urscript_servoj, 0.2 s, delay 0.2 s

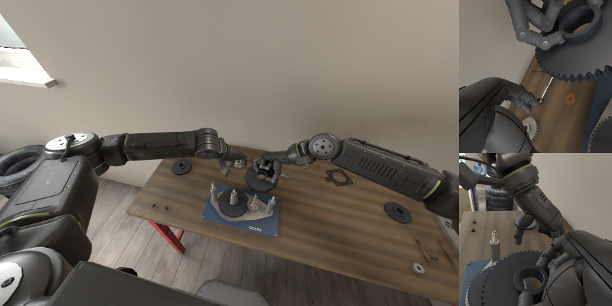R joints 79 42 -88 104 107 -46 7, 452 -11 1000, -42 30 -86, 59 81 0, 20, tips 16 17 92, 14 61 92, 5 38 52, -8 36 47, -18 35 43. L joints 74 47 -87 116 55 -56 38, 496 86 953, 0 0 -100, -79 61 0, 68, tips 12 1 104, 20 -79 105, 5 -79 105, -8 -34 54, -18 -32 49. Torso joints 755. Base. Camera 133 19 1426, 67 16 -72, 23 -97 0
servoj([1.3754, 0.7283, -1.5354, 1.8137, 1.8665, -0.8074, 0.1302]) # right
rq_move(193) # right
set_thumb([0.016, 0.017, 0.092]) # right
set_index([0.014, 0.061, 0.092]) # right
set_middle([0.005, 0.038, 0.052]) # right
set_ring([-0.008, 0.036, 0.047]) # right
set_little([-0.018, 0.035, 0.043]) # right
servoj([1.2936, 0.8211, -1.5194, 2.0197, 0.9524, -0.9778, 0.6673]) # left
rq_move(40) # left
set_thumb([0.012, 0.001, 0.104]) # left
set_index([0.020, -0.079, 0.105]) # left
set_middle([0.005, -0.079, 0.105]) # left
set_ring([-0.008, -0.034, 0.054]) # left
set_little([-0.018, -0.032, 0.049]) # left
set_torso([0.755])
set_base([0.000, 0.000, 0.0000])

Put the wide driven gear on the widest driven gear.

servoj([1.3759, 0.5321, -1.6513, 1.8470, 1.6001, -0.6551, 0.4550]) # right
rq_move(239) # right
set_thumb([0.019, 0.042, 0.079]) # right
set_index([0.019, 0.037, 0.078]) # right
set_ring([-0.008, 0.035, 0.047]) # right
set_little([-0.018, 0.034, 0.044]) # right
servoj([1.2481, 0.8644, -1.5578, 1.6635, 1.1952, -0.7231, 0.2243]) # left
set_thumb([0.013, 0.002, 0.104]) # left
set_ring([-0.008, -0.034, 0.055]) # left
set_little([-0.018, -0.032, 0.050]) # left
